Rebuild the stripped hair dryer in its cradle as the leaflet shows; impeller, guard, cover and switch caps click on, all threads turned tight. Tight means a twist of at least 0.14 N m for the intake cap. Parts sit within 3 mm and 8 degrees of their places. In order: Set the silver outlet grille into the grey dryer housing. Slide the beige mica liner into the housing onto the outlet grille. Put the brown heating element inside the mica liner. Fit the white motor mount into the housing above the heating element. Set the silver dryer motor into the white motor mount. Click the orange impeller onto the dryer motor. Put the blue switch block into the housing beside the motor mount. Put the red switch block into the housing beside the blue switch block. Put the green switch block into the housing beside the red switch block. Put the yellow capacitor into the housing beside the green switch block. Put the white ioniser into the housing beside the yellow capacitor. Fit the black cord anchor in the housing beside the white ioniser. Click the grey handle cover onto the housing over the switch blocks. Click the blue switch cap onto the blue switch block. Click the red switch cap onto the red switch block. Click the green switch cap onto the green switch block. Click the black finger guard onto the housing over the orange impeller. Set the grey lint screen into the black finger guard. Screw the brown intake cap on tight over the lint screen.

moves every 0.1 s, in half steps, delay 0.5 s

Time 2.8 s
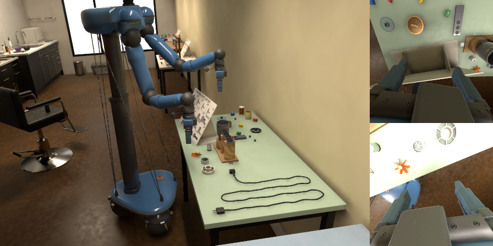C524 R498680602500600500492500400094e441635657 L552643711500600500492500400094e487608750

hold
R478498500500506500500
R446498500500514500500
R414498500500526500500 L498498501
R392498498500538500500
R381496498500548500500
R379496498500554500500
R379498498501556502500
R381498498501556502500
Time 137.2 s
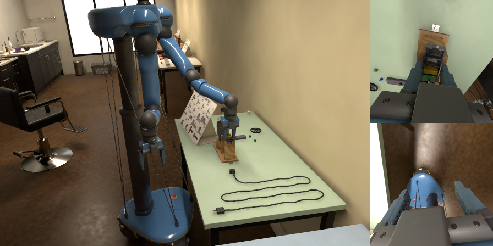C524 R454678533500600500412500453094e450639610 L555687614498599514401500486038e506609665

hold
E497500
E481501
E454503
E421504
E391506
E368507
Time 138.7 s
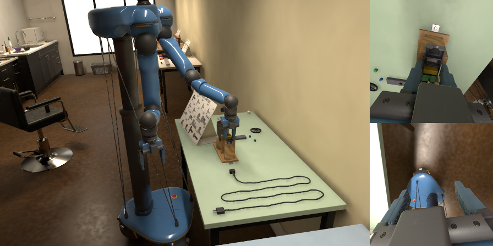C524 R454678533500600500412500453094e450639610 L555687614498599514401500486038e506609665

hold
hold
hold
hold
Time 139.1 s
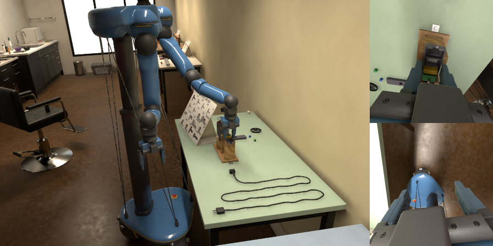C524 R454678533500600500412500453094e450639610 L555687614498599514401500486038e506609665

L500472500500494500500
L498446502498484500510
L494450514494460498500
L490468526492436498500
L490478528490426496500
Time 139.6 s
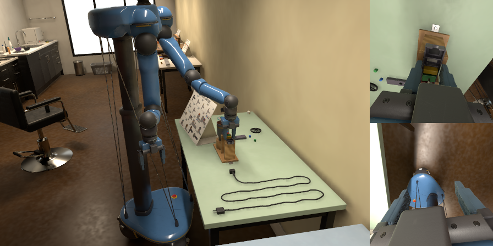C524 R454678533500600500412500453094e450639610 L555687614498599514401500486038e506609665

L492482526490424496500
L494486524492422494500
L496486522494422492500
L496486522494424492500
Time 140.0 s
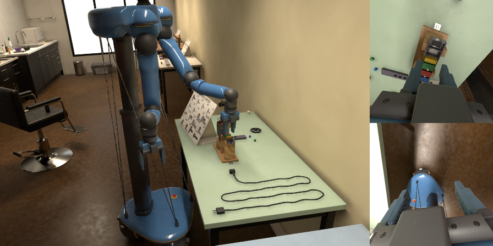C524 R454678533500600500412500453094e450639610 L554677616496600509409500458044e503616671

L496484522494424492500
L496484524496424490500
L496482526498424490500
L494480528500424490500
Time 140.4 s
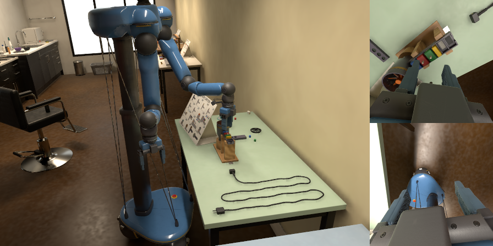C524 R454678533500600500412500453094e450639610 L552673622499600500449500414048e499623679

L494480530502424490500
L494480530504434492500
L496482526504448494500
L496490516502472496500
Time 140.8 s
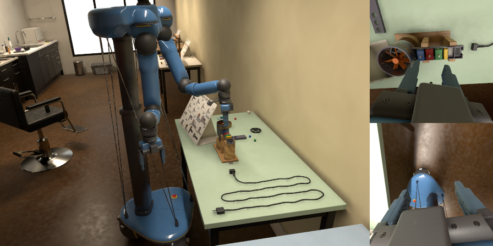C524 R454678533500600500412500453094e450639610 L551670627507600498505498400048e494628685

L498498506500492498500
hold
hold
hold
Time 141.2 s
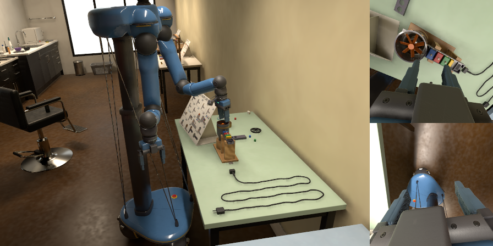C524 R454678533500600500412500453094e450639610 L550666633512599505549498413048e491629686

L500498500 B497502498
B491505494
B484508489
B478511485
B472514481
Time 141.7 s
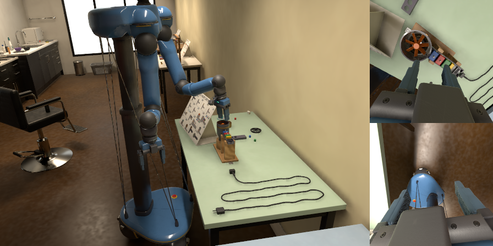C524 R454678533500600500412500453094e450639610 L550665634513599506555498417048e491630687

B466517477
B461520474
B457523470
B453525467
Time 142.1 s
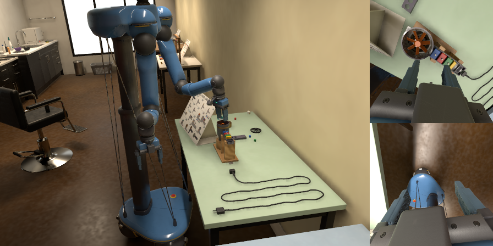C524 R447679536499600500411500455094e442639614 L545665634513599506553498415048e485630689

B449527465
B446528463
B444530461
B442531460
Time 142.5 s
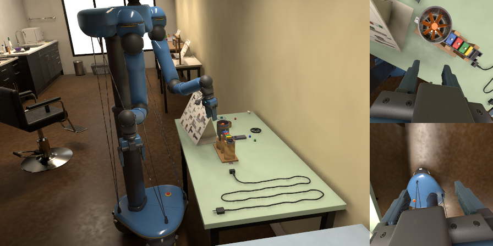C524 R422678546500600500408500462094e422639625 L527665636514599505547498412048e471630697

B442532460
B442532459
B442531459
B442530460
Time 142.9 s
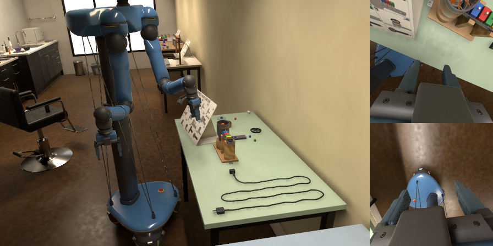C524 R387678564500600500404500473094e396639643 L502665642514599503537498407048e453630708

B444530462
B447529463
B450526465
B454524468
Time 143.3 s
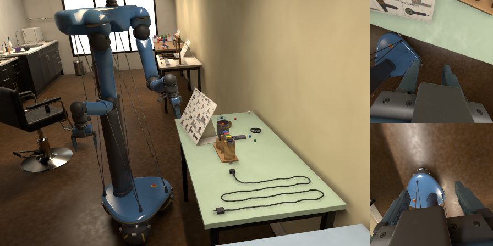C524 R351678589500600500401500485094e369639666 L475665652515599501524498403048e434630724

B458522471
B463519474
B468516478
B474514482
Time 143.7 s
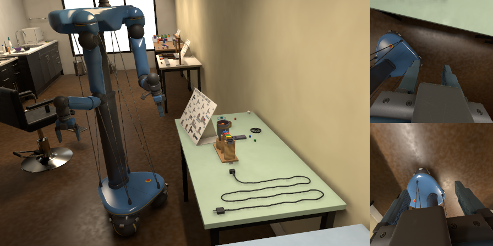C524 R320678616500600500400500497094e348639690 L450665664515599500513498401048e419630740

B480511486
B486507490
B492503495
B497502498
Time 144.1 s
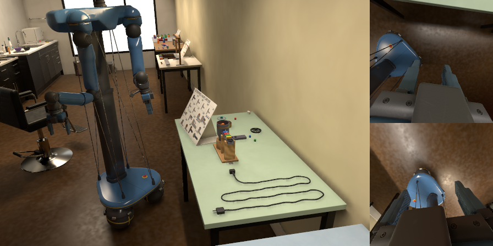C524 R301678636500600500400500504094e337639704 L435665674515599498505497400048e411630749

B499504499
B499510498
B498515497
B496521496
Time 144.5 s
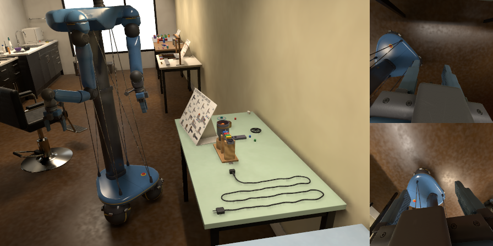C524 R291678649500600500400500509094e330639715 L427665680515599497500497400048e406630757

B495526496
B494531495
B494535493
B493539492
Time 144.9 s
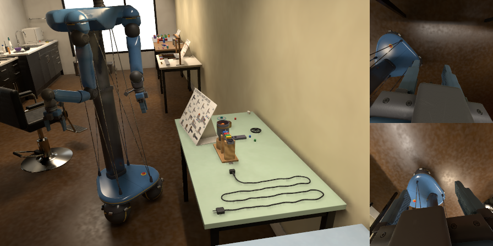C524 R292679650500600501400500510094e332639719 L427665681515599498500498400048e408630760

B493543491
B492547491
B491550490
B491553490
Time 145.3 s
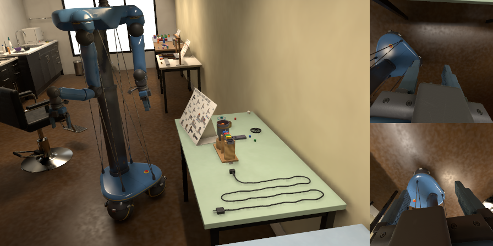C524 R296678663500600500401500511094e338639731 L433665692514599497498498400048e415630771

B491555490
B490556489
B490558488
B490559488
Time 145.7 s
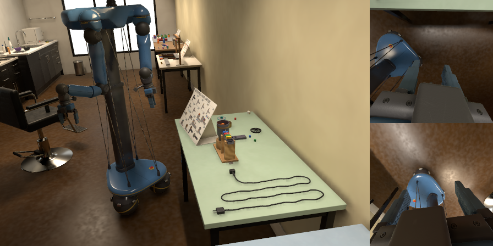C524 R304678681500600500401500514094e347639749 L441665706514599497496498400048e426630787

B490559489
B490558489
B490558489
B490557489
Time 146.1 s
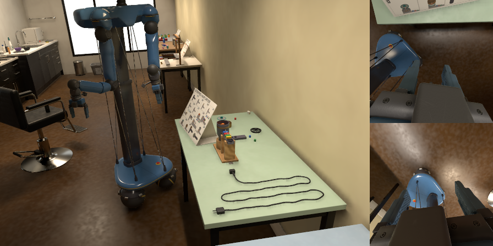C524 R313678702500600500401500517094e356639765 L450665723514599497493498400048e436630801

B490555489
B491552489
B492550490
B492547491
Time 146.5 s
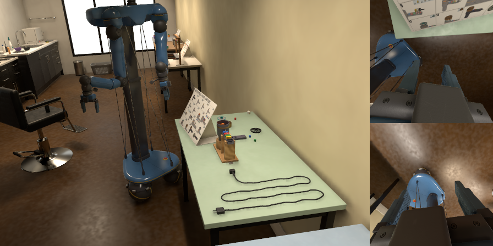C524 R324678726500600500402500520094e370639788 L462665742514599496489498401048e451630821

B492543492
B493539493
B494535493
B495530494
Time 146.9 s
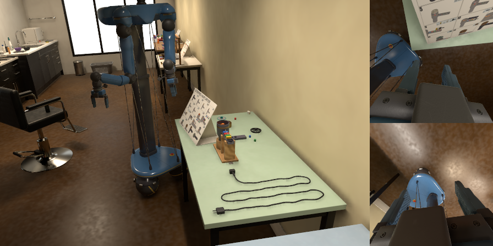C524 R337678751500600500403500524094e387639813 L476665762514599495485498401048e469630842

B495525495
B496520496
B497515497
B499509498
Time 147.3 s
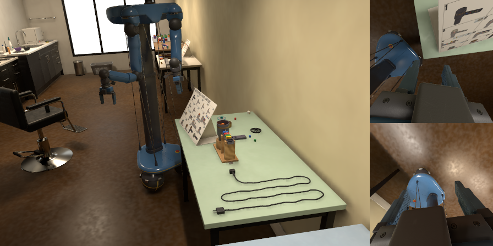C524 R345678766500600500403500526094e395639825 L484665774514599495483498401048e477630853

B499504499
B500501500
B501501500
B503502500
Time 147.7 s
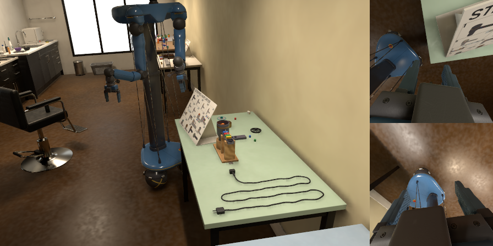C524 R352678777500600500404500528094e403639835 L491665782514599495481498402048e485630862

B504503500
B504504500
B505505500
B506506500
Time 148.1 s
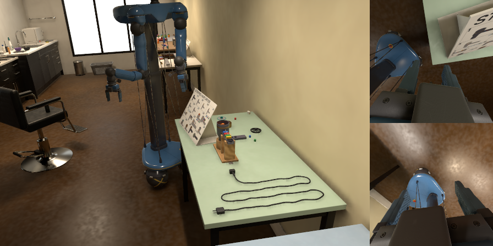C524 R352678778500600500404500528094e403639836 L491665783514599495481498402048e486630862

B507506500
B507506500
B507506500
B507507500
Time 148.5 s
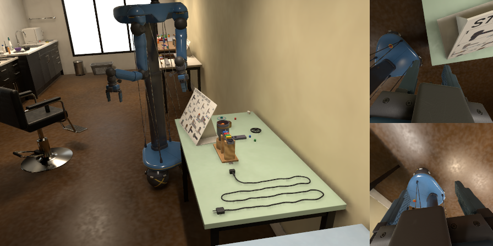C524 R354678778500600500404500528094e406639836 L494665783514599495481498402048e489630862

B508507500
B508507500
B507506500
B506506500
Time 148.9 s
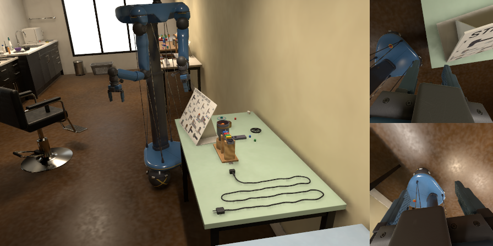C524 R358678777500600500404500528094e409639835 L497665782514599495481498402048e492630861

B506505500
B506505500
B505504500
B504504500
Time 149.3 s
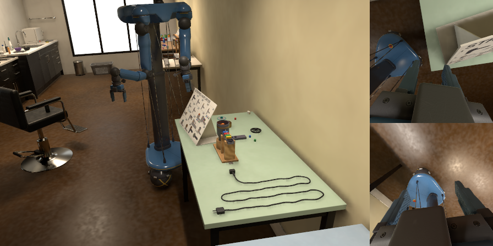C524 R362678777500600500404500528094e413639835 L502665781514599495481498402048e496630861

hold
B501502500
hold
hold
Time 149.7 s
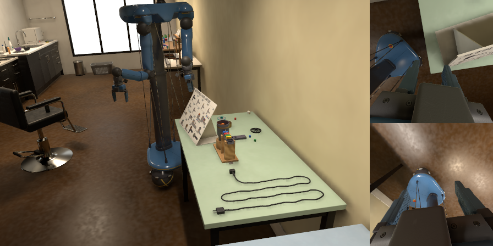C524 R366678776500600500404500528094e418639834 L505665780514599495481498402048e501630860

B501500500
hold
hold
B501501500
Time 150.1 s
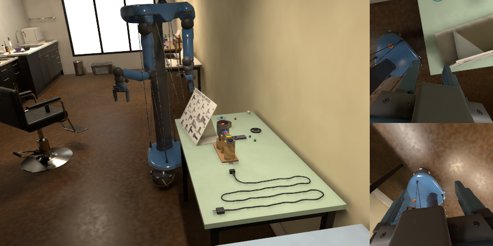C524 R368678776500600500404500528094e419639834 L507665780514599495481498402048e502630860

B502502500
hold
B502501500
B502502500
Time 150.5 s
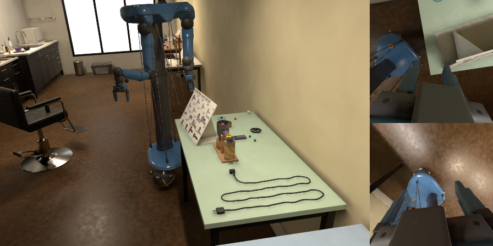C524 R368678776500600500404500528094e419639834 L507665780514599495481498402048e502630860

B503503500
B503502500
B503502500
B502503500
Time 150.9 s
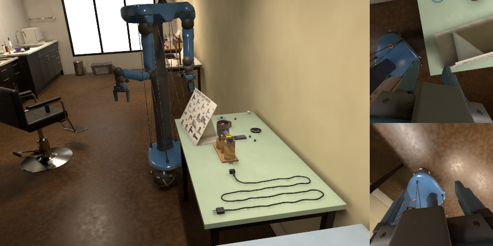C524 R369678775500600500404500528094e420639833 L508665780514599495481498402048e503630860

B503503500
B503503500
B504503500
B504503500
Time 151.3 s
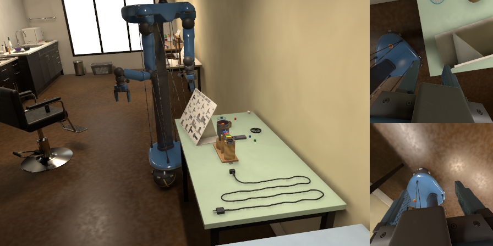C524 R370678775500600500404500528094e422639833 L510665780514599495481498402048e504630859

B504503500
B503504500
B504504500
B504503501
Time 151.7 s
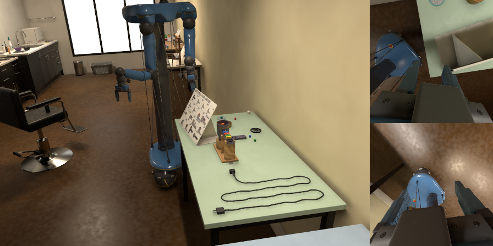C524 R372678775500600500404500528094e423639833 L511665780514599495481498402048e506630859

B504503501
B504504500
B504504499
B504503500
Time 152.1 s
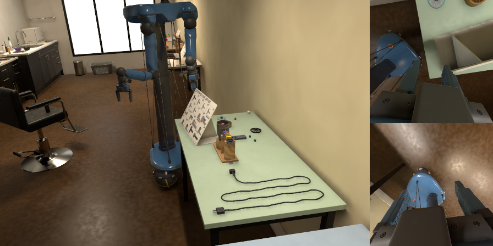C524 R374678774500600500404500528094e426639833 L514665779514599495481498402048e509630859

B504503500
B504504500
B504504500
B504503500
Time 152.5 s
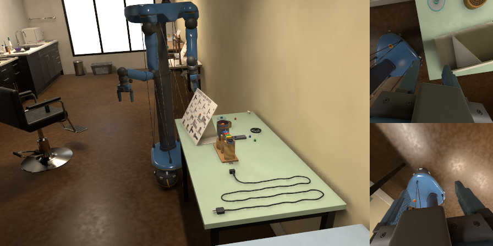C524 R377678774500600500404500528094e428639832 L516665779514599495481498402048e511630858

B503503500
B503503500
B503503500
B503503500
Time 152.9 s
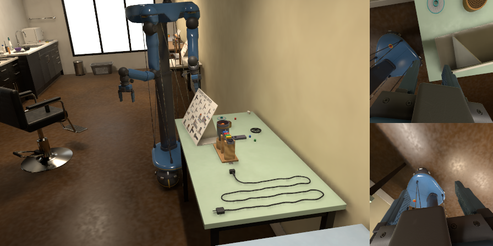C524 R379678774500600500404500528094e430639832 L518665778514599495481498402048e513630858

B503503500
B503503500
B503502500
B503502500
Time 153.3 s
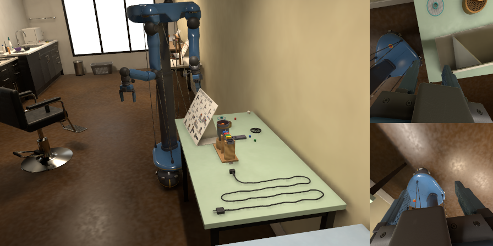C524 R381678773500600500404500528094e432639831 L520665778514599495481498402048e515630858

B502502500
B502502500
B502501500
B502501500
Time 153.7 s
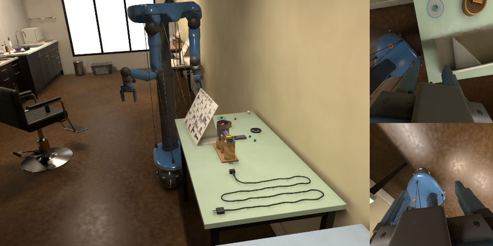C524 R383678773500600500404500528094e434639831 L522665778514599495481498402048e517630857

hold
B501501500
hold
hold
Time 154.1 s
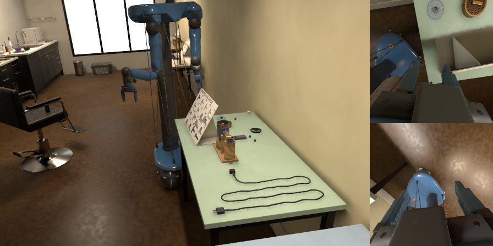C524 R384678773500600500404500528094e435639831 L523665778514599495481498402047e518630857

hold
B501501500
B502502500
B502502500
